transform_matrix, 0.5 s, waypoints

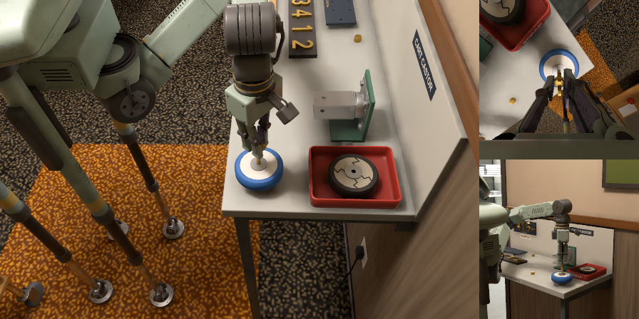R 533 -157 982, 0 0 -100, -65 -76 0, 16. Camera 579 -626 1549, -11 60 -79, 99 7 -8
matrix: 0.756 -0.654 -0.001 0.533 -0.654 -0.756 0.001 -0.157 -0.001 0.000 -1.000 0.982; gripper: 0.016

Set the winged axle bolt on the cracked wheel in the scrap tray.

matrix: 0.756 -0.655 -0.001 0.589 -0.655 -0.756 0.002 -0.158 -0.002 -0.001 -1.000 1.005; gripper: 0.000
